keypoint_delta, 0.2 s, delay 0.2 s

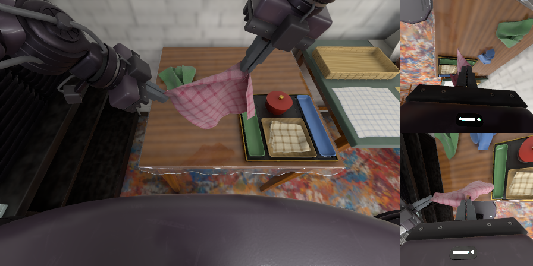R 97 207 277, -29 94 16, 96 29 2, 2. L -91 284 265, 48 82 32, -26 -22 94, 2. Base. Head 0 60. Camera 1250, 0 87 50, 100 0 0

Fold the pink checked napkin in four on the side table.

R471544484518507505528505505 L468476512493515473485515462 B500500500
